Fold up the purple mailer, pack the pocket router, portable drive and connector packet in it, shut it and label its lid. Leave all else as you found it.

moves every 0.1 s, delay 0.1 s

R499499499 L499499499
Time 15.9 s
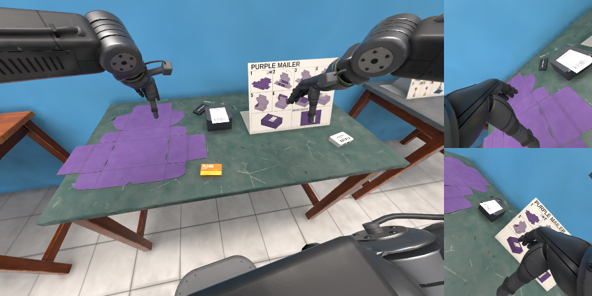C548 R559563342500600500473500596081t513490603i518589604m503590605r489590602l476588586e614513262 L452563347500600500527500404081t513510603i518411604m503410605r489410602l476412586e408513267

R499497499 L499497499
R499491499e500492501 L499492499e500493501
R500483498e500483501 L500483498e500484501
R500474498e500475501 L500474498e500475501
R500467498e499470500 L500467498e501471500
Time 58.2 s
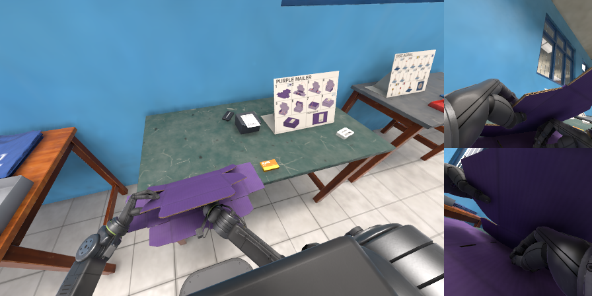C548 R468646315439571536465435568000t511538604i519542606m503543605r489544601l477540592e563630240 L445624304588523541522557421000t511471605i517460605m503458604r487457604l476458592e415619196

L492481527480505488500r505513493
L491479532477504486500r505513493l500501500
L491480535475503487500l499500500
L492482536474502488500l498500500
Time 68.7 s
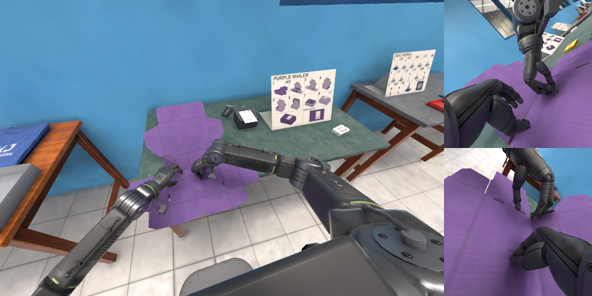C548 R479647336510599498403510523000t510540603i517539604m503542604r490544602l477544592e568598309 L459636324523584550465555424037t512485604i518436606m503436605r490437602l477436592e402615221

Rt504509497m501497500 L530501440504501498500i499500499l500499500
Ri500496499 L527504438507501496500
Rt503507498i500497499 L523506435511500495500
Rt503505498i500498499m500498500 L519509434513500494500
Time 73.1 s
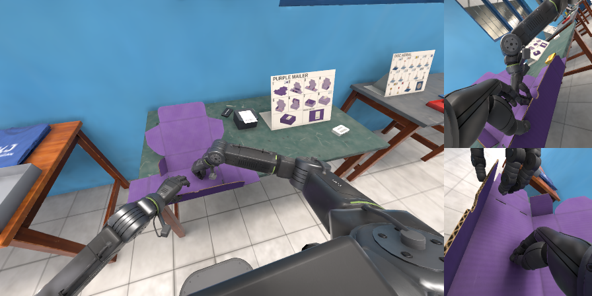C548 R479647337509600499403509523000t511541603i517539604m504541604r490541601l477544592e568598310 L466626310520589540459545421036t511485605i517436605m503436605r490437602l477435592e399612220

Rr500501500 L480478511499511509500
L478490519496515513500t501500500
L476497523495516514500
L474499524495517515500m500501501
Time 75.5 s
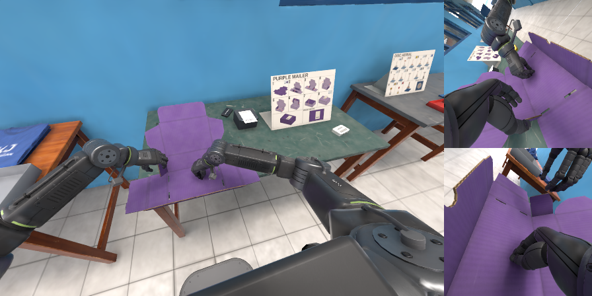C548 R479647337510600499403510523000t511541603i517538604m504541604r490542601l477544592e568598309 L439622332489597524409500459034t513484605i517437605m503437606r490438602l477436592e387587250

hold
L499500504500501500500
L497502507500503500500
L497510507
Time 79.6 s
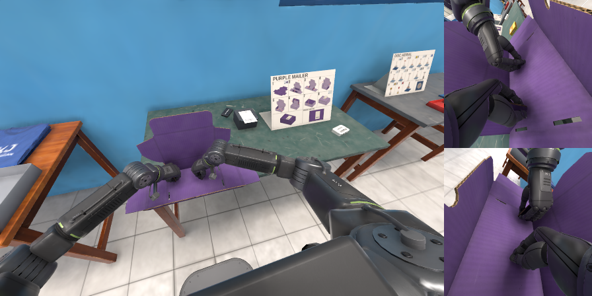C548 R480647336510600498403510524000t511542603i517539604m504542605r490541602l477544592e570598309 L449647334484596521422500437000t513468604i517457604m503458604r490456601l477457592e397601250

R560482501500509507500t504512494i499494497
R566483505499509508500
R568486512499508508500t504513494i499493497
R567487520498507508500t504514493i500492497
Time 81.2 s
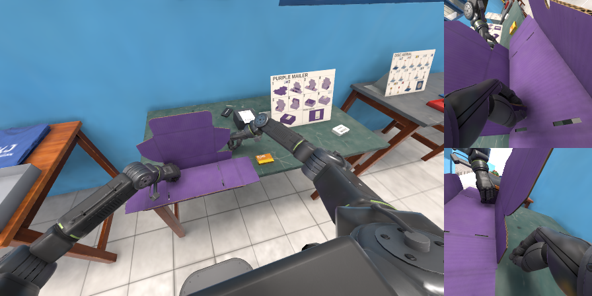C548 R511640371478594476406485530000t510540602i519540605m502542606r489541602l477544592e574591312 L449647334483596521422500437000t513468604i517457604m503458605r490456601l477458592e397601250

R508501465511492514500
R511500461513492516500t499499500
R503500454514493516500m500499500
R491500449514496513500i501501501
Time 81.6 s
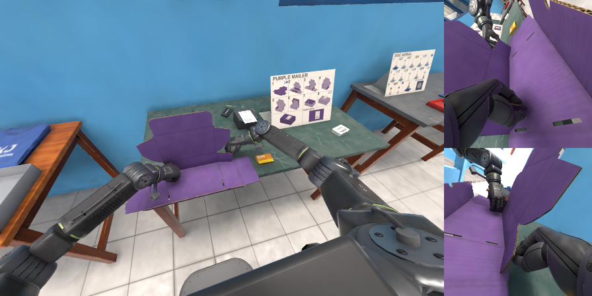C548 R511640361466593485407469519000t511540602i519540605m502543606r489541602l477544592e586597302 L449647334483596521422500437000t513468604i517458604m503458605r490456601l477458592e396601250

R476501451513502508500e530509469 L498510500
R464501459511508503500
R458501470510515500500
R458500478509520498500t499499499i501503501
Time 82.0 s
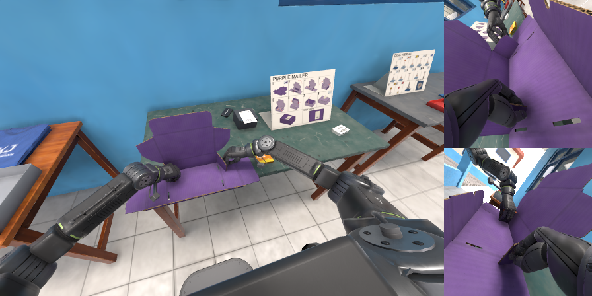C548 R504641347459591500410460517000t511540602i520539604m502542606r489541602l477544592e594599294 L449647334483596521422500437000t513468604i517457604m503458605r490456601l477458592e396601250

R460498485506522497500i501502501
R462496490503522496500
R463496497500523496500
R468496503499523496500
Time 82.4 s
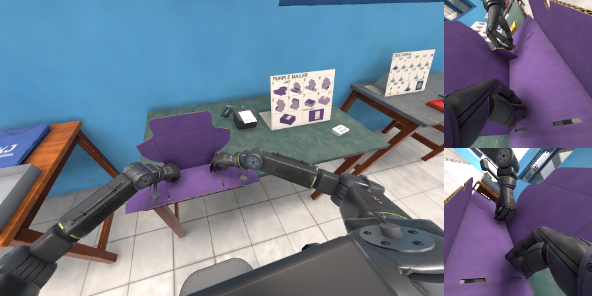C548 R492641343465593514414462535000t511539601i521542605m502542606r489541602l477544592e590602293 L449647334483596521422500437000t513468604i517457604m503458605r490456601l477458592e396601250

R485491504499513498500
R502484502500501500500t498501500 L498508500
R512475500501493501500 L498500500
R515469495502492503500i499499500 L499493501
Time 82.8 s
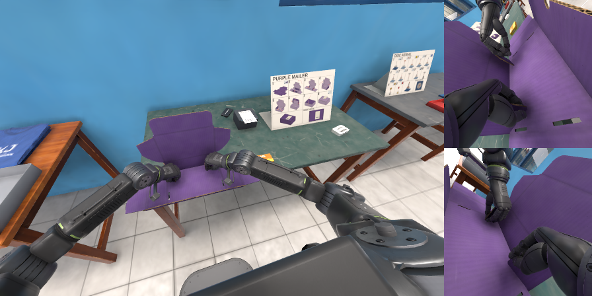C548 R488636343468593517418464544000t511539601i521542605m502542606r489541601l477544592e588605293 L449647334483596520422500437000t513468604i517457604m503458605r490456601l477458592e397601250

R522470480505495508500 L499492501
R530474463508498513500 L499492500
R538480448510500516500 Lt502481492i499510496r500501500l500501499
R541486441511501518500 L500498497
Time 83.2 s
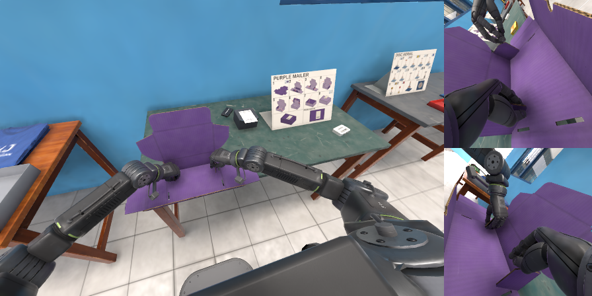C548 R495628336459589521420454539000t511539602i520541605m502542606r489541602l477544592e602599284 L449645333483597520422500437000t513467604i517456604m503457605r490456601l477457592e397600249

R541492439511502517500 L500504498
R539498439511503516500 L500510499
R539506440512505514500 L500513500
R539516445512507512500 L499514500
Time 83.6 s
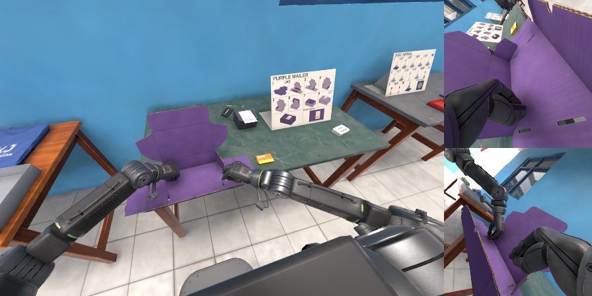C548 R509625316443575534433433534000t511539602i520541605m502542606r489541602l477544592e614597258 L449646333483597520422500437000t513466604i516455605m503457605r490457601l477458591e396601249

R537532459512509509500
R532546475512510506500i499499499 L499510499
R522554492510510504500m501499499
R511550507508507503500 Li501509496r500501500l500499500
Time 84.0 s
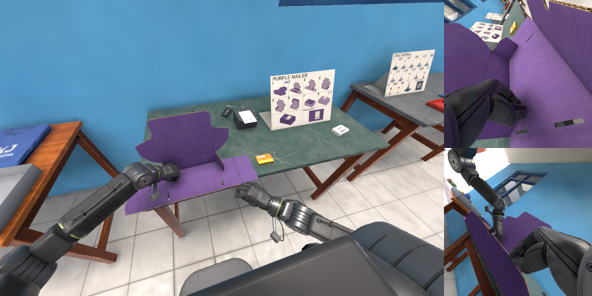C548 R519636307440563549443423530000t511539602i520541605m502542606r489541602l477544592e612599236 L449647335484596521422501437000t513467604i515456604m503457605r490457601l477458591e397601250

R502530526504501501500
R495510541500495500500
R491495550497488499500m500499500
R488490550495484497500 L499510499
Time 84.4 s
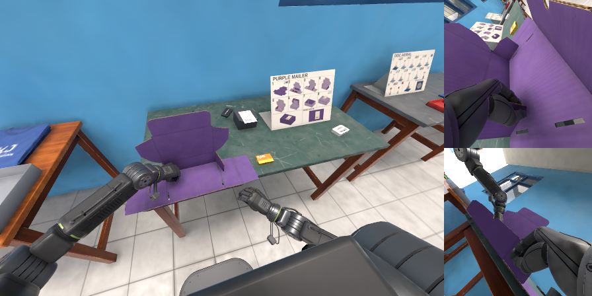C548 R519643315439561551444421527000t511539602i520541605m503542606r489541602l477544592e610604246 L449647335484596521422501437000t513467604i516456604m503457605r490458601l477457591e397601250

R485490545493480496500
R483492538491479493500
R482496529490479491500r500501501
R481499520490479488500
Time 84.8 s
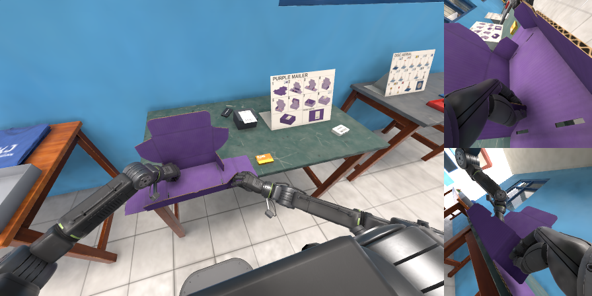C548 R513640328432566532436425519000t511539602i520541605m503542606r489541601l477544592e610596274 L448647334483596521422500437000t513467604i516456604m503458605r490458601l477457591e396601250

R480501512490480486500
R479502507490480485500i500498500
R478502503491480484500
R479503501493482484500
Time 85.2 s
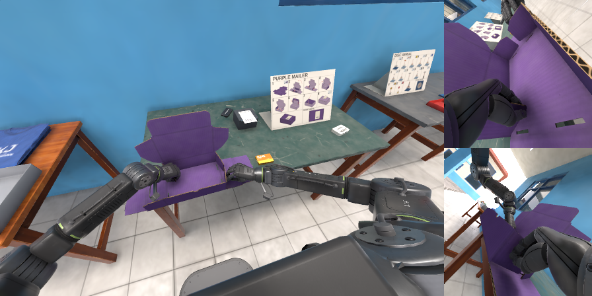C548 R506641331439579507422438510000t510539602i519540605m503542606r489542602l477544592e605587292 L448647334483596521422500437000t514467604i516456604m503458605r490458601l477457591e396601250

R485502500495487488500
hold
hold
hold
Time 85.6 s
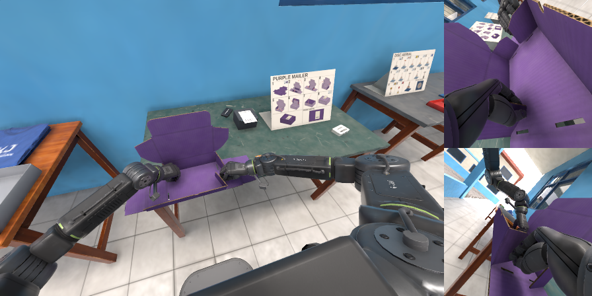C548 R503642330447585497415447503000t510539602i520539605m503542606r489542602l477544592e601582300 L449647334483596521422500437000t514467604i516456604m503458605r490458601l477457591e397601250

Rt499501499
hold
R495499500500498498500
R491498499499496495500 L498511497
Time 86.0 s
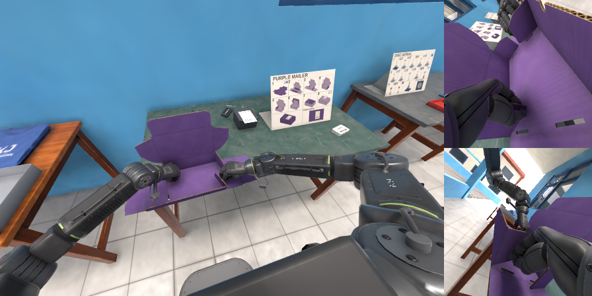C548 R503642330447585496415447502000t510538601i519539605m503542606r489542602l477544592e600582300 L448647334483596521422500437000t514467604i516456604m503458605r490458601l477457591e396601250

R487497498498493493500t499501500
R485496498497492492500 L498512496
R482497495496490489500 L498512495
R479499491495488486500i500501500
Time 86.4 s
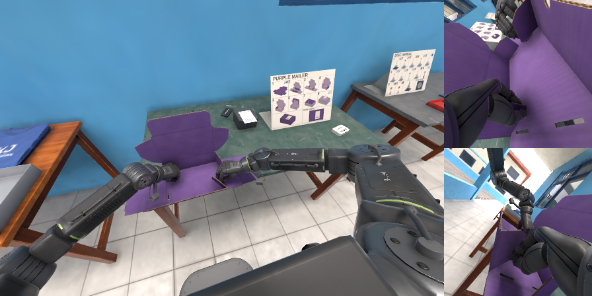C548 R499641329455589490411455497000t510538602i520539605m503542606r489542602l477544592e595578306 L448647334483596521422501437000t513467604i516456604m503458605r490458601l477457591e396601249

R477502485494485483500
R478505479493484482500 L498512496
R486499485495490487500
R498487498500499497500t499501499
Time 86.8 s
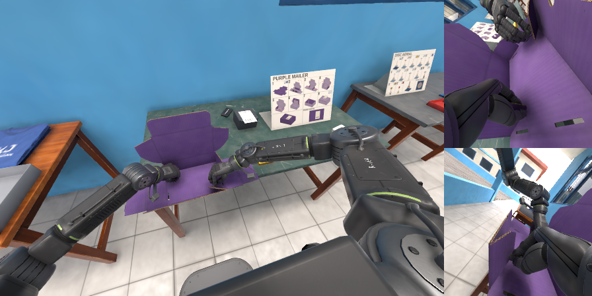C548 R493642323475594478406471484000t510538602i519539604m503542606r489542602l477544592e584571315 L449647334484596522422501437000t513466604i516456604m503457605r490458601l477457591e397601249

R506471508503505504500m499500500
R508457510503506506500
R516451508
R529453504
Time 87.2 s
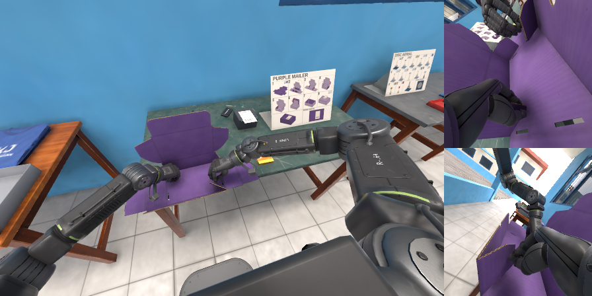C548 R495631326469593482406467488000t509538601i519538604m502543606r489542602l477544592e590565313 L448647334484596522422501437000t513466604i516456604m503457605r490458601l477457591e396601249

R545465502 L498507496
R557480500500500501500i501502501 L498498496e496495502
R556496500500504501500t500496501i501505502m500503501r500504501l499504501 L498495496
R547509499500511502500t499480503i502519504m500518503r499518502l497516503 L499494497
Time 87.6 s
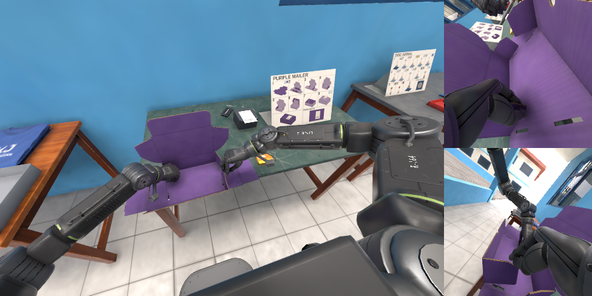C548 R511622327468593483407466490000t510538601i520540605m502543606r489542602l477544592e604560303 L448646333483596520422500437000t513466604i516455605m503457605r489457602l477457591e396600248

R535518499501518503500t498464502i501533503m500530502r499532501l499527501 Lr500502499
R526523500502522503500t500464501i500533501m500532499r499533499l500527498
R520526500503524504500t502476499i499524499m501521497r501522498l501518497 L500502499
R517527500504524504500i498515498m501511497l501511497 L500507499
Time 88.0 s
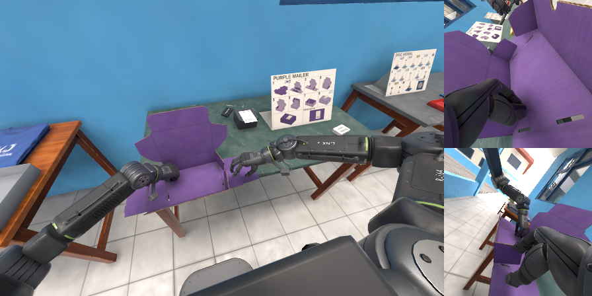C548 R521628327461592492408462509058t509502604i520570608m501575607r488576603l475573592e612562293 L448645333483597520422500437000t513466604i517455605m503457606r489457602l477457591e395599249

R515526498505524505500t502497500i499510498l502507498 L500511499
R514525495505523505500i499509497m501501499 L499513499
R512524493505521505500i499507498l501502499 L499513499
R510521491505517504500t501500500i500506498
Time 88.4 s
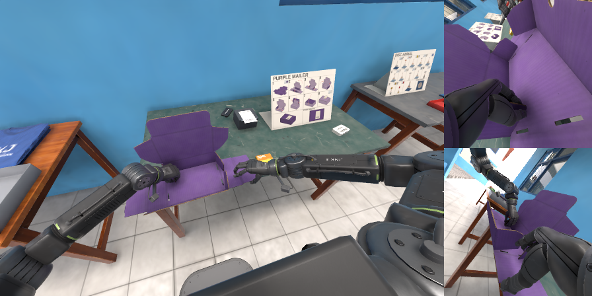C548 R525637327455589509417454532066t511499604i518578607m503579605r489579602l477578590e616568285 L448647333484596521422501437000t513467604i516456604m503457605r489458601l477457591e395600249

R509518491505514503500i500504498
R507516490505512503500t501501500i500504498
R507514488505512505500t501501501i500503498
R508514486506513507500i500503498
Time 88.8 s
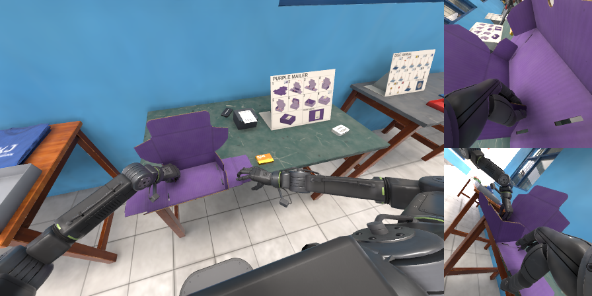C548 R527641325453586519423449539066t512500604i518578607m503579605r489579602l477578590e619577275 L448647334484596521422501437000t513467604i516456604m503458605r489458601l477457591e395600250

R511514484507514508500i500503498e502538441
R515515481508515510500i500504498
R518516478510515512500i500504498
R520517478511514515500i500504498
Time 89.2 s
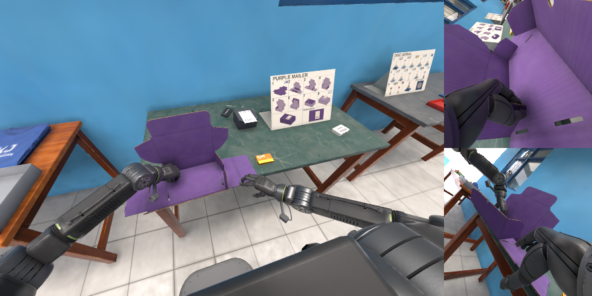C548 R531645319448579533436438545065t512500605i518578607m503579605r489579602l477579590e619589256 L448647334484596521422501437000t513467604i516456604m503458605r489458601l477457591e395600250

R522517479512512518500i500504498
R523518483512509520500i500504498
R522519486511507522500i500504498
R519523491510505523500i500503498
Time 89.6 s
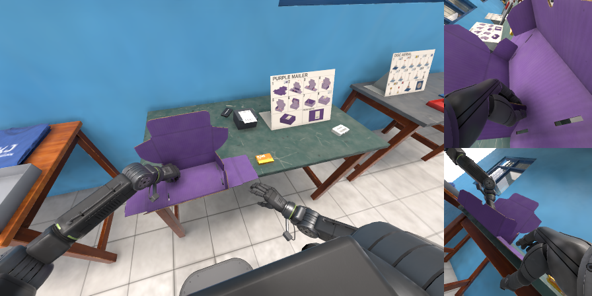C548 R539651314436558550459419542066t512500605i517578607m503579605r489579602l477579590e616595244 L448647334484596521422501437000t513467604i516456604m503458605r489458601l477457591e395600250

R515527496508503523500i500503498
R509524499506501518500i500503498
Ri500504498
Ri500504498
